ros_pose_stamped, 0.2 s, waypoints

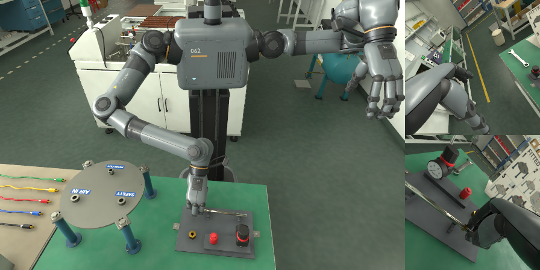R 518 -80 51, -2 -8 -100, 99 -17 0, 4, tips 17 36 123, 24 56 125, 6 56 124, -13 41 58. L 498 340 471, 0 0 -100, -100 0 0, 96, tips 17 13 122, 29 -106 123, 6 -107 125, -18 -107 121. Base. Camera 989 -85 802, -76 3 -65, 5 100 -1
right_pose: {position: {x: 0.5183, y: -0.0801, z: 0.0510}, orientation: {x: 0.764, y: 0.644, z: -0.034, w: 0.027}}
right_gripper: {position: 0.0037}
right_thumb: {thumb_x: 0.0167, thumb_y: 0.0360, thumb_z: 0.1233}
right_index: {index_x: 0.0243, index_y: 0.0562, index_z: 0.1251}
right_middle: {middle_x: 0.0056, middle_y: 0.0562, middle_z: 0.1240}
right_ring: {ring_x: -0.0134, ring_y: 0.0413, ring_z: 0.0576}
left_pose: {position: {x: 0.4983, y: 0.3404, z: 0.4710}, orientation: {x: 0.707, y: -0.707, z: 0.000, w: 0.000}}
left_gripper: {position: 0.0960}
left_thumb: {thumb_x: 0.0169, thumb_y: 0.0126, thumb_z: 0.1220}
left_index: {index_x: 0.0291, index_y: -0.1060, index_z: 0.1235}
left_middle: {middle_x: 0.0056, middle_y: -0.1069, middle_z: 0.1246}
left_ring: {ring_x: -0.0180, ring_y: -0.1070, ring_z: 0.1210}
base: {forward: 0.0000, left: 0.0000, turn_left: 0.000}

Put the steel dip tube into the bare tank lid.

right_pose: {position: {x: 0.5176, y: -0.0807, z: 0.0759}, orientation: {x: 0.764, y: 0.644, z: -0.035, w: 0.026}}
right_gripper: {position: 0.0000}
right_thumb: {thumb_x: 0.0209, thumb_y: 0.0629, thumb_z: 0.1118}
right_index: {index_x: 0.0233, index_y: 0.0417, index_z: 0.1192}
right_middle: {middle_x: 0.0056, middle_y: 0.0443, middle_z: 0.1181}
right_ring: {ring_x: -0.0132, ring_y: 0.0411, ring_z: 0.0576}
left_pose: {position: {x: 0.4981, y: 0.3404, z: 0.4711}, orientation: {x: 0.707, y: -0.707, z: 0.000, w: 0.000}}
